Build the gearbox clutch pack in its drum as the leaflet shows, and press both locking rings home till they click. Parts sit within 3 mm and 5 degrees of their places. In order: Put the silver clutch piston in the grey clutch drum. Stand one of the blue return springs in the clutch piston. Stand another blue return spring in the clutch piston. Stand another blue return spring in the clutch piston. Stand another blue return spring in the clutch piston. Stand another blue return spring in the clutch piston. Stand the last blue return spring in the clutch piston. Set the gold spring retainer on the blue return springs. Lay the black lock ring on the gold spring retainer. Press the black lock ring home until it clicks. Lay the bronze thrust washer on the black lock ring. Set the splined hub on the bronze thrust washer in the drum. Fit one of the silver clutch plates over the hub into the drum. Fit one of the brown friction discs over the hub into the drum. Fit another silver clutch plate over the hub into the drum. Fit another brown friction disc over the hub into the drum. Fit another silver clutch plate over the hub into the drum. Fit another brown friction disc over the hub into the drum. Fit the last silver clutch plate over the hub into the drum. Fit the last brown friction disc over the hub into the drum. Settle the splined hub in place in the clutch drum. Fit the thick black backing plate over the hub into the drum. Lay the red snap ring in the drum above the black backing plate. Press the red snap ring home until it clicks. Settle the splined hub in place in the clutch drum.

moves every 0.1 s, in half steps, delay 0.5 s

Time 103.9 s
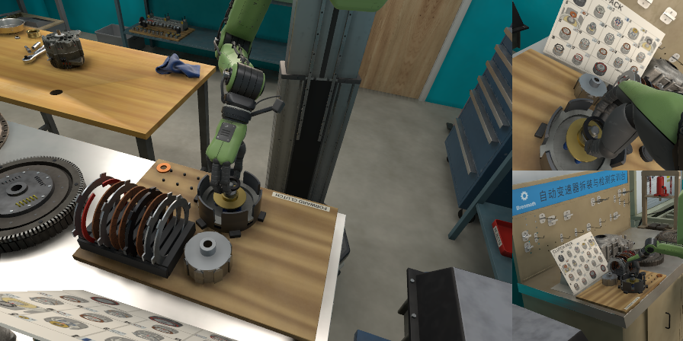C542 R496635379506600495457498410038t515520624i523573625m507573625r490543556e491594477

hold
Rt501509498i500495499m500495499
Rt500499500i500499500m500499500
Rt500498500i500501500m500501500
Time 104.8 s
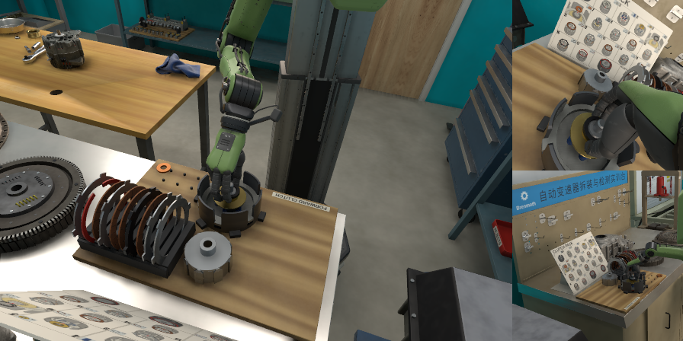C542 R496639379506600495459498409040t515519624i524574626m506575626r490543556e492594477

R500496500500498503500r500499505
R500488500501492506500r500499505
R500482500500488510500r500499505
R500480500502486511500
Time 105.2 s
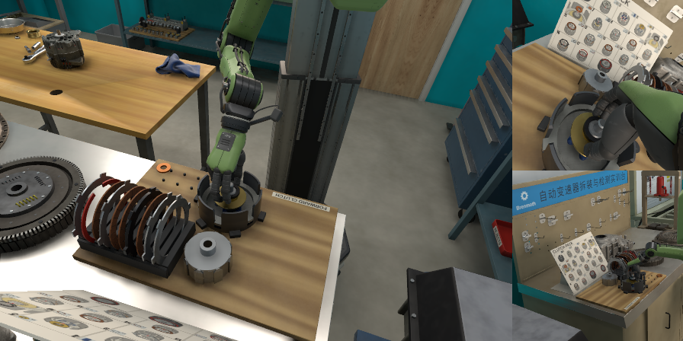C542 R496639379506600495459498409048t515515624i524578626m506579626r490542557e492594477

R500484500503490510500
R501492498
hold
hold
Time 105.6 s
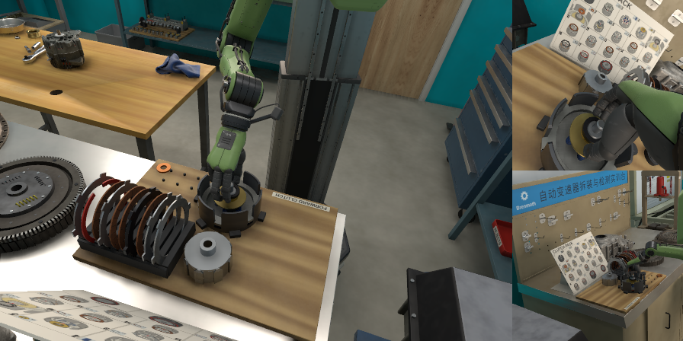C542 R496637379503600495463497407049t515515624i524579626m506579626r490541564e492594477

hold
Rt500505500i500495500m500494500
hold
R500510500500498500500t500505500i500495500m500494500
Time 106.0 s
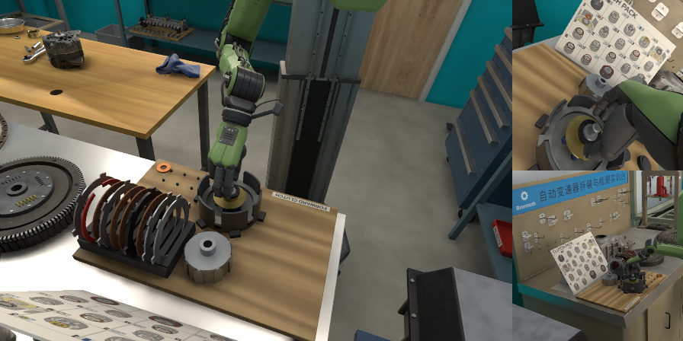C542 R496635379499600497468497405049t515515624i524579626m506579626r490540566e492594477

R502522501t500504500i500496500m500496500
R502526501500498500500t500504499m500497499
R500522500500498500500t501507499i500496499m500496499r500500498
R499520502m500497499
R499512502t501509499m500495499r500500497
R499498502t501511499m500495499
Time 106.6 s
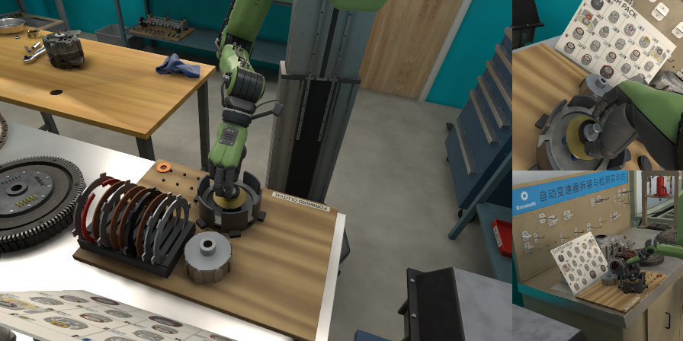C542 R496635379499600497468496405039t515519624i524574626m506574626r490540566e492594477

R499488502500502500500t501512498i499495499m500494499
R499480502500502500500t501512498i499494499m500493498r500501499
R500476500500502500500t501513498i499493499m500492498
R500484500t501514497r500500499
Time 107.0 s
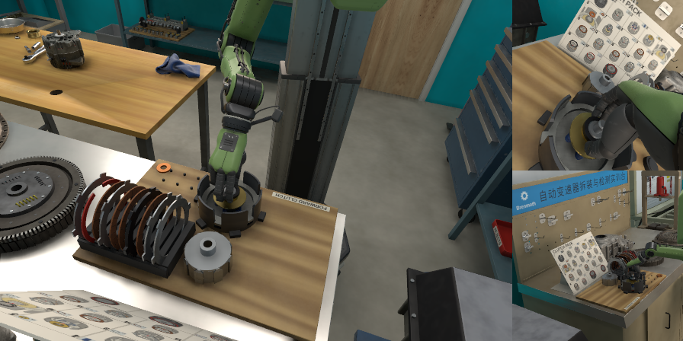C542 R496639379499600496470496405039t515519624i524573625m506573625r490540564e493594477

Rt501516497i499492499m500491498r500500499
Rt501517496r500500498
Rt501518496i499491498m500490497
Rt501514498i499493499m500493498
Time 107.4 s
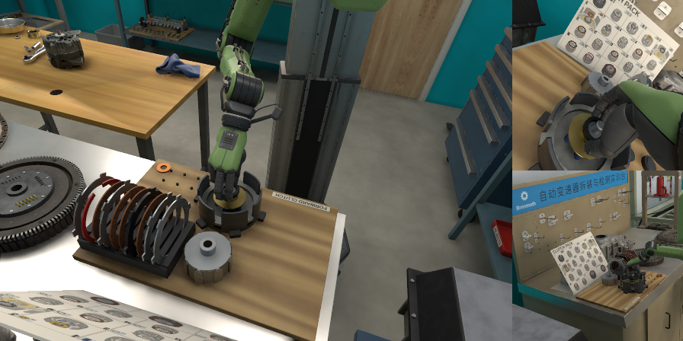C542 R496636379499600496468496405039t515519624i524573625m506573625r490541562e492594477

Rt500505499i500498499m500497499r500500501
Rt500499500i500501500m500501500
Rt500498500i500502500m500502500
Rt500497500i500504500m500503500
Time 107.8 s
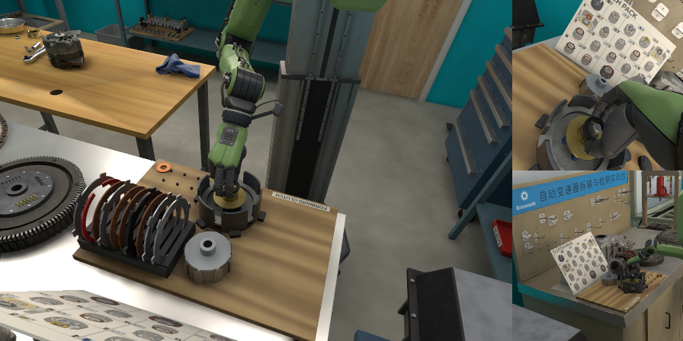C542 R496635379499600496468496405038t515520624i524573625m506573626r490541560e492594477

Rt500496500i500504500m500504500
Rt500497500i500504500m500504500r500499502
Rr500499503
R500502500r500499504
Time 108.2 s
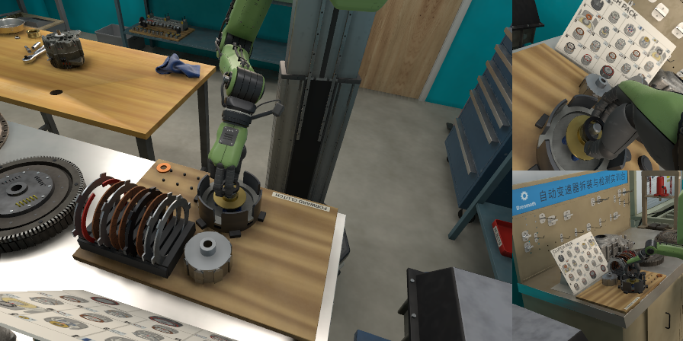C542 R496635379499600496468496405041t515518624i524574625m506574626r490541561e492594477

R500516500
R500530500500498500500t500501500
R502524501
R502508501500498500500
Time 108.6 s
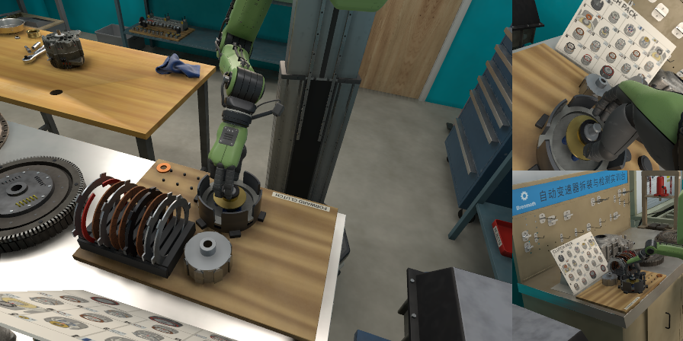C542 R496635379499600496468496405049t515514624i524578625m506579626r490541562e492594477

R500500500
hold
Rt500504500i499496500m501495500
Rt500505500i499495500m501494500
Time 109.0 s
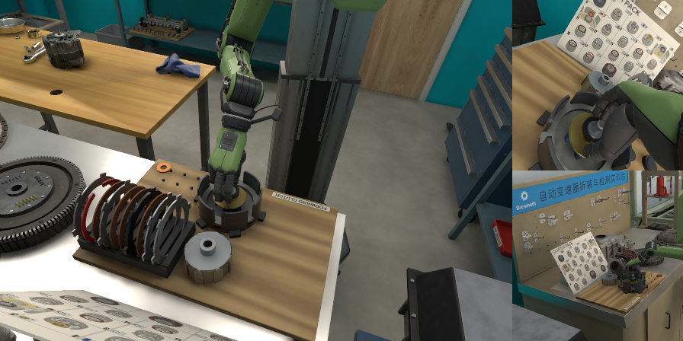C542 R496639379499600497469497405049t515515624i524579625m506579626r490540565e493594477

Rt500505500i500495500m500494500
Rt500501500i500499500m500499499
Rt500503500i500499500m500498499r500500499
R500494500t500503499r500501498
R500490500t500504499i500498499m500497499r500500497
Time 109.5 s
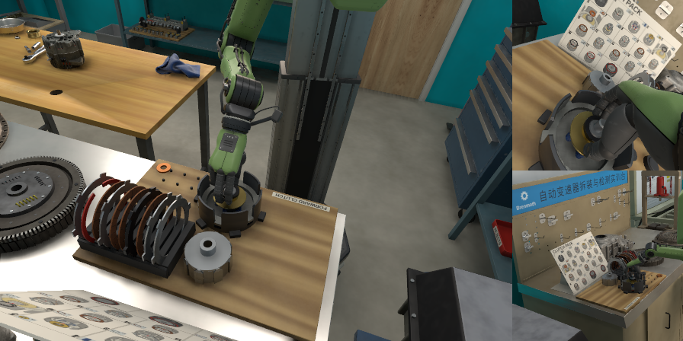C542 R496639379499600496469496405045t515517625i524577625m506577626r490540566e493594477

R500492500500500500500r500501498
Ri500498500r500500498
Rm500497500
Rr500500499
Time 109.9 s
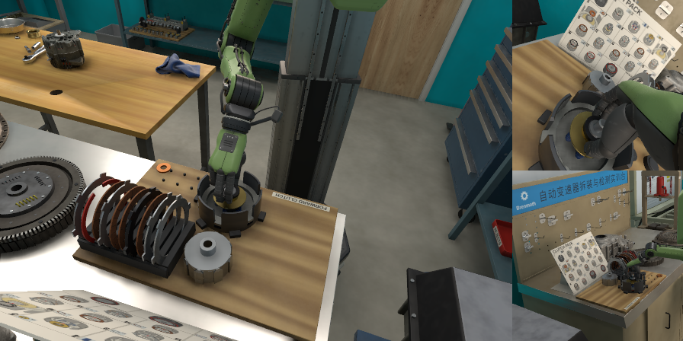C542 R496639379499600496469496405041t515519625i524575626m507575625r490540565e493594477

hold
R500504500
R500508500
hold
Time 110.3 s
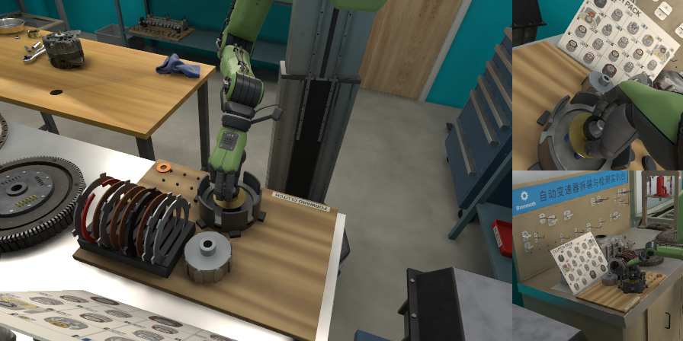C542 R496638379499600496469496405041t515519624i524574625m507574625r490541562e492594477

hold
hold
Rt500502500i500499500m500499500
Rt500499500i500499500m500499500
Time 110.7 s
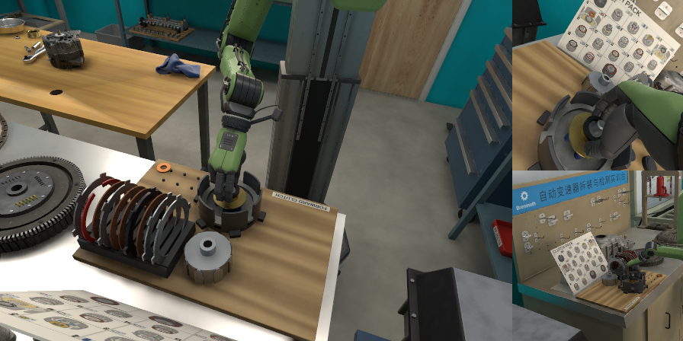C542 R496639379499600496469496405041t515519624i524574626m507574626r490541562e493594477

Rt500498500i500502500m500502500
Rt500497500i500503500m500503500
Rt500497500i500504500m500504500
Rt500498500i500503500r500500501
Rr500500503
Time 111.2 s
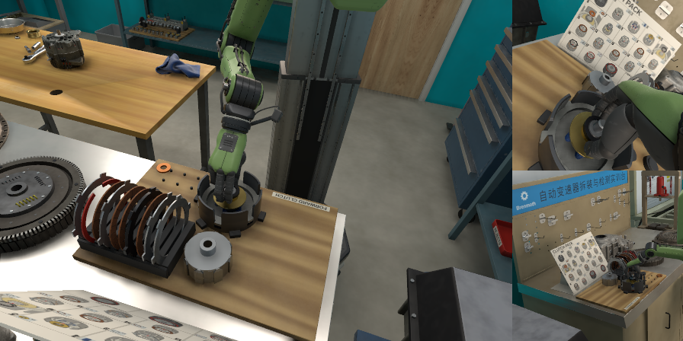C542 R496639379499600496469496405041t515518624i524574626m507574626r490541562e493594477

hold
R500492500m500500499r500499503
R500476500500502500500
R500472500500504500500
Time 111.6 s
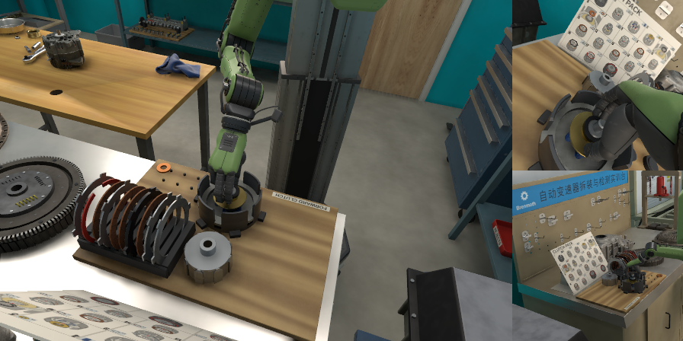C542 R496639379499600496469496405047t515515624i524578626m507578626r490541562e493594477

R500482500r500500501
hold
R503500500
hold
